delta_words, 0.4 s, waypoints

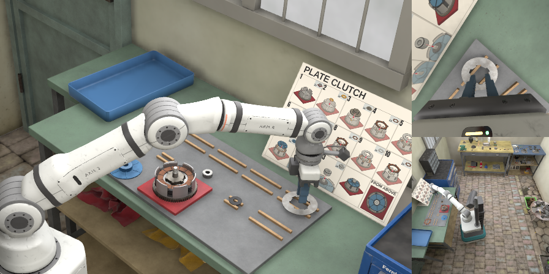R 307 1124 1309, 0 100 0, 2 0 -100, 21. Base. Camera 1176, 3 59 81, 100 -5 0

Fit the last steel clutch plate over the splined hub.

R left 1 down 21 away 3 tipaway 0 B500500500
